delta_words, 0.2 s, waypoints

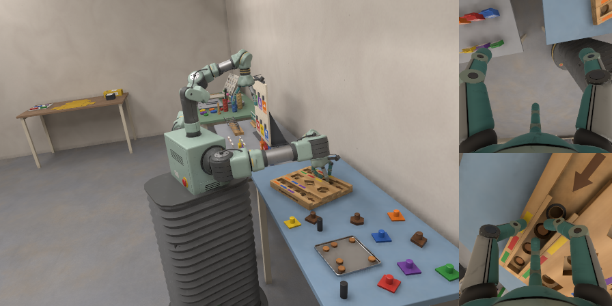R 402 781 1518, 31 94 17, -82 35 -45, 33, tips 0 -25 146, 21 12 146, -21 12 146. L 56 433 1855, 0 100 0, 49 0 -87, 142, tips 0 82 147, 71 -41 147, -71 -41 147. Base. Camera 1648, -4 37 93, 99 11 0

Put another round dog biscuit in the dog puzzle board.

R right 0 open 5t500499500i502502501m498502501 L right 0 B500500500
